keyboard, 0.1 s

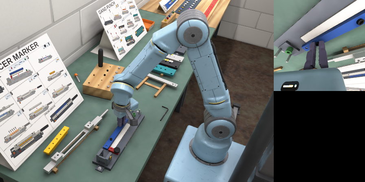R 3 817 813, 0 100 0, -71 0 -71, 9. Base. Camera 1717, 5 62 78, 100 -9 0

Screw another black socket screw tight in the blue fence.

> a1 w1 e12 x8
